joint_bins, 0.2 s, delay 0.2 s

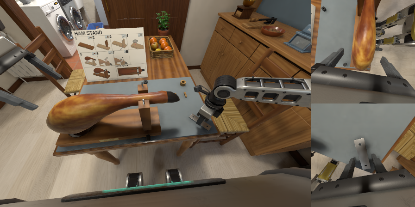R joints 73 64 -98 121 71 -74 19, 343 -252 811, -1 0 -100, 66 -75 0, 50. L joints 90 80 -74 112 118 -92 122, 359 293 1045, -3 -42 -91, -100 6 0, 110. Torso joints 400. Base. Head -5 53. Camera 114 -7 1265, 60 -5 -80, -9 -100 0

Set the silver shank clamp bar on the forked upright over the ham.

125 127 127 126 124 131 129 116 128 128 128 128 128 128 128 255 128 128 128 128 128 128
